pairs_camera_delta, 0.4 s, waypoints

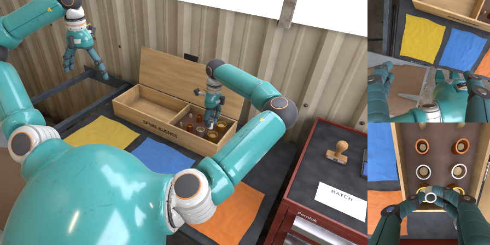R 108 -1 1068, -2 79 61, 51 -52 69, 12, tips 0 -14 145, 12 14 146, -12 16 147. L -328 -173 896, -2 78 62, 93 24 -26, 126, tips 0 75 145, 12 -74 147, -12 -74 147. Base. Camera 789, 2 -78 -62

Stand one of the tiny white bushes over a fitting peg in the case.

R: position x=-96 y=-29 z=+37 rotation rx=+0.2 ry=+2.2 rz=+2.1 grip=-12 thumb thumb_x=+0 thumb_y=+9 thumb_z=-3 index index_x=+0 index_y=-6 index_z=-2 middle middle_x=+0 middle_y=-7 middle_z=-2 | L: position x=+0 y=+0 z=+0 | base forward=+0 left=+0 turn_left=+0.0
